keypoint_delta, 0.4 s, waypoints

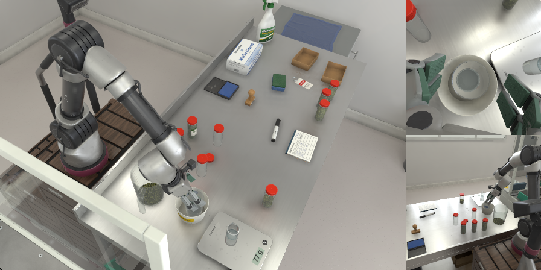R 2 1025 613, 45 88 17, 35 0 -94, 90. Camera 1154, 3 76 65, 100 -3 0

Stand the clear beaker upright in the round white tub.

R483430494495500514505500486
